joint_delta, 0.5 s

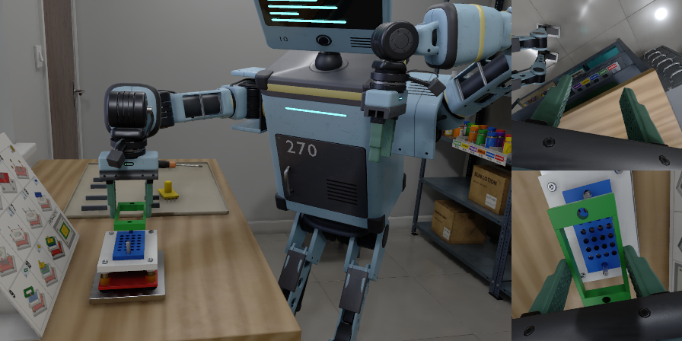R joints 108 22 -75 63 -99 101 -3, 620 -179 145, -1 0 -100, 68 -73 -1, 58. L joints -5 133 49 119 -52 82 144, 381 247 295, 1 0 -100, 100 -1 1, 56. Torso joints 444. Base. Camera 1273 501 491, -83 -49 -26, -52 85 5

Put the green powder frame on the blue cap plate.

R494495497491494488496494 B500500500
